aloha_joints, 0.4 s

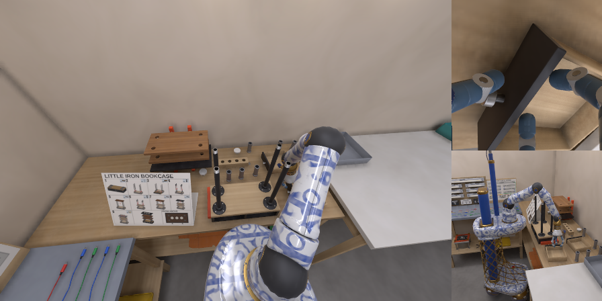R joints 35 52 10 102 -55 32 118, 458 -299 814, -6 -33 -94, -13 -93 34, 49, tips 0 -32 147, 28 16 146, -29 17 146. Torso joints 583. Base. Head -6 46. Camera 21 143 1609, 69 -7 -72, -10 -100 0
[0.611, 0.910, 0.166, 1.772, -0.966, 0.559, 2.056, 0.35, 0.000, -0.032, 0.147, 0.028, 0.016, 0.146, -0.029, 0.017, 0.146, 0.583, 0.000, 0.000, 0.000, -0.100, 0.797]

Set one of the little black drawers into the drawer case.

[0.605, 0.922, 0.155, 1.768, -0.976, 0.545, 2.067, 0.34, 0.000, -0.030, 0.147, 0.026, 0.015, 0.146, -0.027, 0.016, 0.146, 0.583, 0.000, 0.000, 0.000, -0.101, 0.797]
